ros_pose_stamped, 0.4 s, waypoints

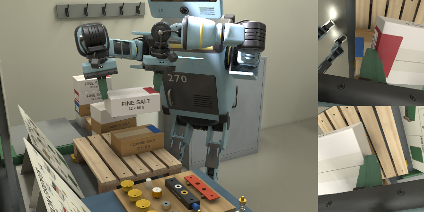R 618 -126 1102, -6 10 -99, 65 -75 -11, 0. L 486 13 1104, 7 -8 -99, 66 -74 11, 0. Base. Camera 1627 529 1453, -87 -39 -31, -40 91 -1
right_pose: {position: {x: 0.6183, y: -0.1262, z: 1.1020}, orientation: {x: -0.936, y: -0.347, z: 0.014, w: 0.056}}
right_gripper: {position: 0.0000}
left_pose: {position: {x: 0.4862, y: 0.0128, z: 1.1037}, orientation: {x: 0.933, y: 0.357, z: 0.021, w: 0.048}}
left_gripper: {position: 0.0000}
base: {forward: 0.0000, left: 0.0000, turn_left: 0.000}

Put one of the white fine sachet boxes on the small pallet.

right_pose: {position: {x: 0.6128, y: -0.1175, z: 1.1043}, orientation: {x: -0.933, y: -0.352, z: 0.018, w: 0.070}}
left_pose: {position: {x: 0.4910, y: 0.0076, z: 1.1068}, orientation: {x: 0.932, y: 0.356, z: 0.027, w: 0.064}}
left_gripper: {position: 0.0002}
base: {forward: 0.0015, left: -0.0050, turn_left: 0.047}
